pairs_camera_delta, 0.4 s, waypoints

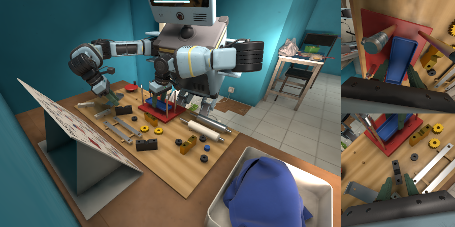R -259 -59 770, 46 65 60, 27 54 -80, 34. L -60 -55 807, -17 73 66, -65 42 -63, 49. Base. Camera 470, 2 -83 -55

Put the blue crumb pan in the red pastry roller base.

R: position x=+0 y=+0 z=+0 | L: position x=+0 y=+6 z=+3 rotation rx=-0.1 ry=+0.1 rz=+0.4 grip=-6 | base forward=+0 left=+0 turn_left=+0.0
